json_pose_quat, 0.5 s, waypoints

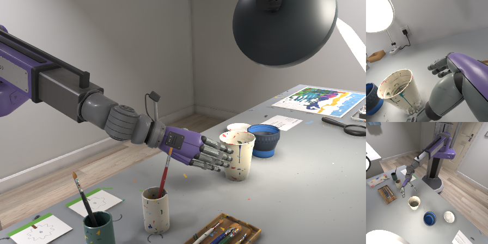R 722 -332 113, 66 54 -53, 64 -77 2, 93, tips 15 -10 122, 21 103 119, 4 105 123, -13 105 119, -28 102 98. Camera 610 -1112 463, 5 94 -33, 100 -7 -4
{"arm": {"position": [0.722, -0.332, 0.113], "rotation": [0.158, -0.819, -0.303, -0.460], "gripper": 0.093, "thumb": [0.015, -0.010, 0.122], "index": [0.021, 0.103, 0.119], "middle": [0.004, 0.105, 0.123], "ring": [-0.013, 0.105, 0.119], "little": [-0.028, 0.102, 0.098]}}

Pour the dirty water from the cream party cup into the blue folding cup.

{"arm": {"position": [0.732, -0.329, 0.096], "rotation": [0.160, -0.817, -0.276, -0.481]}}
